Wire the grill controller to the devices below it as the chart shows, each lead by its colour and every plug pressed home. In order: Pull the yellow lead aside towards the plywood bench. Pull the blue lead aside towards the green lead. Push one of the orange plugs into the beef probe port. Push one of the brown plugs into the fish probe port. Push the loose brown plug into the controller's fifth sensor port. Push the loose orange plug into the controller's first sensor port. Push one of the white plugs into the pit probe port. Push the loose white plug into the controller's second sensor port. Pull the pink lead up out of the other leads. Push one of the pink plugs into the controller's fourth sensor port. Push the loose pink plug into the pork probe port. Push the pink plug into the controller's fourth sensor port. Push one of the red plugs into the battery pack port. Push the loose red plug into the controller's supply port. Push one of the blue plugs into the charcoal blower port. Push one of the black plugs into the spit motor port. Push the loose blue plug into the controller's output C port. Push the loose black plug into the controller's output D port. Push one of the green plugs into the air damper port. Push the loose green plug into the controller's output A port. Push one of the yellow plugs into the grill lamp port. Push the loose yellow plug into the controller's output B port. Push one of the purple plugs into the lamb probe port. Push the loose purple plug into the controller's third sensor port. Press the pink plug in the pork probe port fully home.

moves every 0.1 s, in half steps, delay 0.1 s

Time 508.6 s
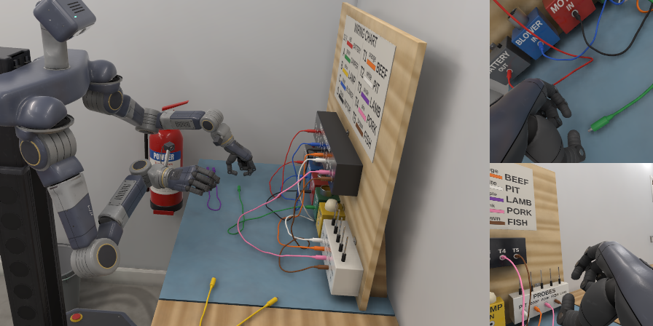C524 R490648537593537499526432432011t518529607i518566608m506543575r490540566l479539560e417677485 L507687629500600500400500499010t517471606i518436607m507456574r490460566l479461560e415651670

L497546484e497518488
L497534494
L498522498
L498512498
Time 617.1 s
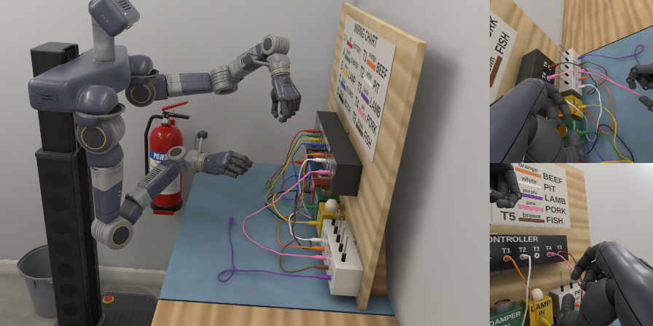C524 R513648566593536499526431432011t518528606i518565608m506543574r490540566l479539560e415686530 L533614586499600503465497594010t517471607i518435608m506457574r490460566l479461559e487603660

hold
hold
hold
hold
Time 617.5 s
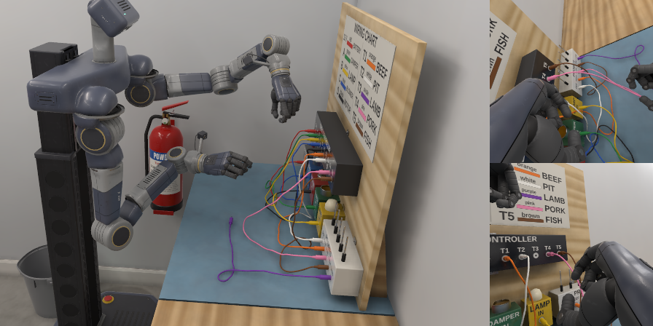C524 R513648565593536499526432432011t518528606i518565608m506543574r490540566l479539560e415686530 L533614586499600503465497594010t517471607i518435608m506457574r490460566l479461559e487603660

hold
hold
hold
Re511498493
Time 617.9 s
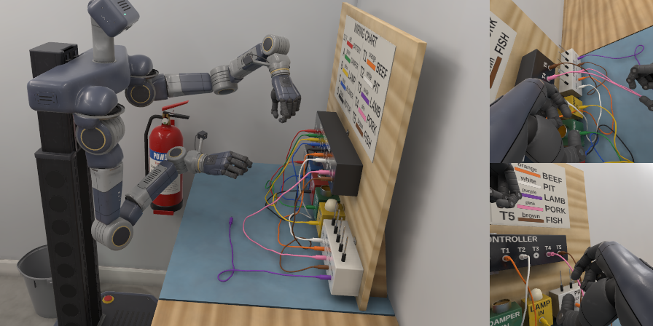C524 R513648565593536499526432432011t518528606i518565608m506543574r490540566l479539560e415686530 L533614586499600503465497594010t517471607i518435608m506457574r490460566l479461559e487603660

Re520498484
Re526496480
Re532494477
Re541490472
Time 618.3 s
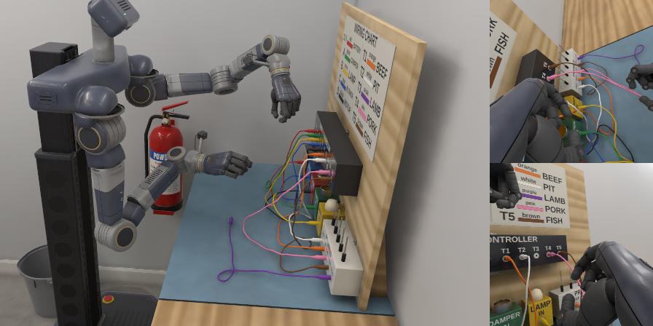C524 R513648565593536499526431432011t518528606i518565608m506543574r490540566l479539560e418686528 L533614586499600503465497594010t517471607i518435608m506457574r490460566l479461559e487603660

Re549486466
Re556482463
Re564476462
Re568468462
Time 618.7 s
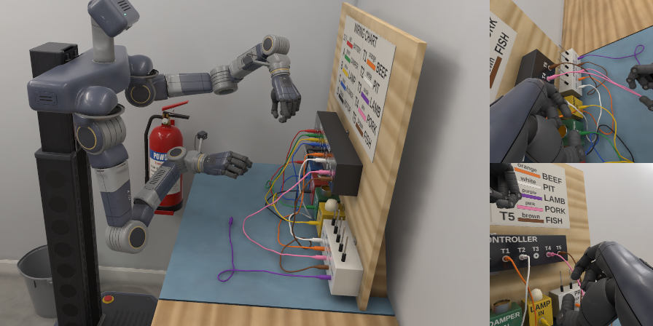C524 R513648565593536499526431432011t518528606i518565608m506543574r490540566l479539560e431682518 L533614586499600503465497594010t517471607i518435608m506457574r490460566l479461559e487603660

Re570462464
Re565462470
hold
Re514490495
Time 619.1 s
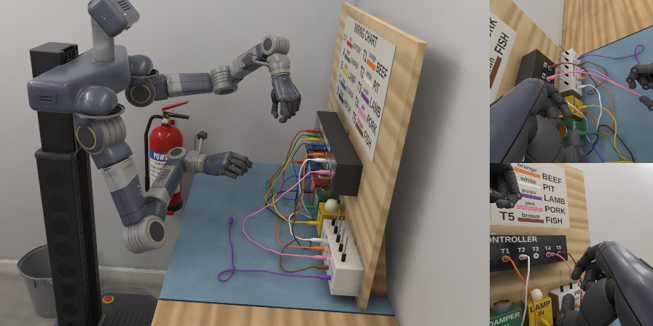C524 R513648565593535499526431432011t518528606i518565608m506543574r490540566l479539560e442676512 L533614586499600503465497594010t517471607i518435608m506457574r490460566l479461559e487603660

hold
hold
hold
R500496478500502500500e477510492 L486520499500492500500
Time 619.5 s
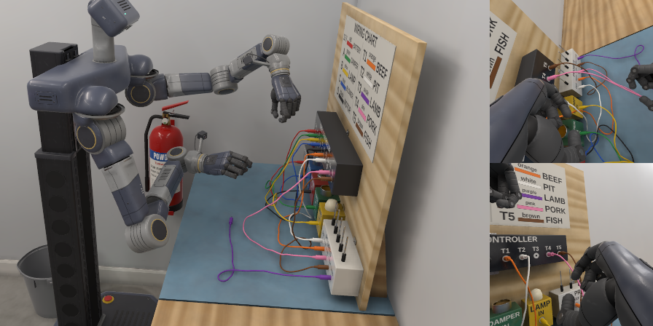C524 R513648565593536499526432432011t518528606i518565608m506543574r490540566l479539560e444674512 L533614586499600503465497594010t517471607i518435608m506457574r490460566l479461559e487603660

R502492452500506500500e455516482 L472544497500484500500
R503488430500508498500e455506466 L458566498500476500500
R504486414500508498500e463494448 L450580497498470498500
R507484400500510498500e464484436 L446594495498464498500
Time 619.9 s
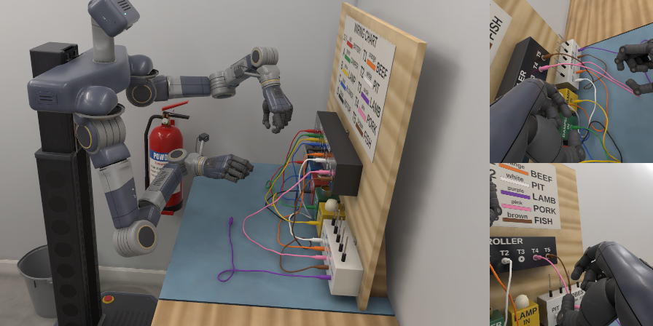C524 R514646554593535495523431431011t518528606i518565608m506543574r490540566l479539560e437676508 L527626585498600503452497588010t517471607i518435608m506457574r490460566l479461559e485609666

R508482394500512498500e462476434 L444600495500460500500
R508482390500512498500e460472436 L442602495500456500500
R508482390500512498500e457472442 L444604495498452500500
R508482390500512498500e457472448 L448600495498448500500
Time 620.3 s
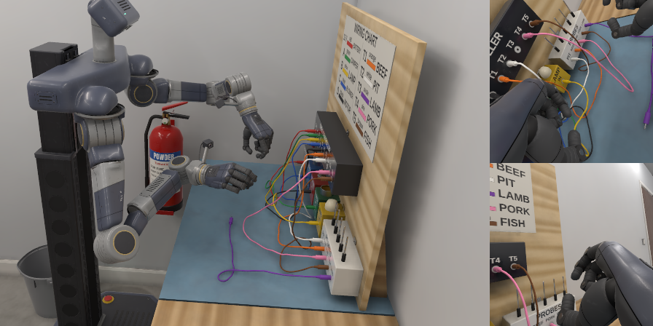C524 R516642530593534488516431429011t518528606i518565608m506543574r490540566l479539560e428671493 L515648584499600502427498568010t517471607i518435608m506457574r490460566l479461559e481620674

R508482390500514496500e456472454 L452594498500446500500
R508484390498514496500e456472460 L460586496500446498500
R508484392498512498500e457472466 L468576497500448498500
R505484400500512498500e464476473 L476560498500452498500e506544458
